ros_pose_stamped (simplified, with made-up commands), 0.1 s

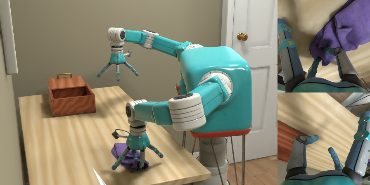R 439 -252 191, 0 0 -100, -9 100 0, 41, tips 0 -27 123, 96 0 108, 0 27 123, -96 0 108. L 327 326 15, 1 -2 -100, 47 -88 2, 6, tips 0 9 123, 96 0 109, 0 -10 125, -96 0 108. Base. Camera 281 1579 680, 3 -95 -30, -100 -2 -2
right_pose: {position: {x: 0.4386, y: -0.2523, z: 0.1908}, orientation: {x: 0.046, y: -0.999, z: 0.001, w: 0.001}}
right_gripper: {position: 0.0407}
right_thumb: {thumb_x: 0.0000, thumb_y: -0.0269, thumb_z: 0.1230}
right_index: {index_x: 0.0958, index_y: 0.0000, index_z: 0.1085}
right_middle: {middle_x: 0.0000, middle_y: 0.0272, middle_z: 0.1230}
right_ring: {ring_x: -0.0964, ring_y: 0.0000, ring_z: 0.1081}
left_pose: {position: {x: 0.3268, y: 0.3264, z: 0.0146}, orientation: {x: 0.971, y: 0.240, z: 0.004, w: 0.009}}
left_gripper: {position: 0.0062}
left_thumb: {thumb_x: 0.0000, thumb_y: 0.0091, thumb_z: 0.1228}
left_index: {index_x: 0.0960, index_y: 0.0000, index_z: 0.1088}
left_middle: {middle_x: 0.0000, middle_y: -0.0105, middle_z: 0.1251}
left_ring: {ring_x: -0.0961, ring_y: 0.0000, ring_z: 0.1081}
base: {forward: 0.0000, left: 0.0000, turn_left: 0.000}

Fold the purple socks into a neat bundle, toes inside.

right_pose: {position: {x: 0.4393, y: -0.2521, z: 0.1906}, orientation: {x: 0.046, y: -0.999, z: 0.001, w: 0.001}}
right_gripper: {position: 0.0404}
right_thumb: {thumb_x: 0.0000, thumb_y: -0.0275, thumb_z: 0.1229}
right_index: {index_x: 0.0959, index_y: 0.0000, index_z: 0.1084}
right_middle: {middle_x: 0.0000, middle_y: 0.0276, middle_z: 0.1229}
right_ring: {ring_x: -0.0965, ring_y: 0.0000, ring_z: 0.1081}
left_pose: {position: {x: 0.3310, y: 0.3195, z: 0.0255}, orientation: {x: 0.971, y: 0.240, z: -0.007, w: -0.021}}
left_gripper: {position: 0.0000}
left_thumb: {thumb_x: 0.0000, thumb_y: 0.0104, thumb_z: 0.1234}
left_index: {index_x: 0.0964, index_y: 0.0000, index_z: 0.1088}
left_middle: {middle_x: 0.0000, middle_y: -0.0003, middle_z: 0.1250}
left_ring: {ring_x: -0.0962, ring_y: 0.0000, ring_z: 0.1081}
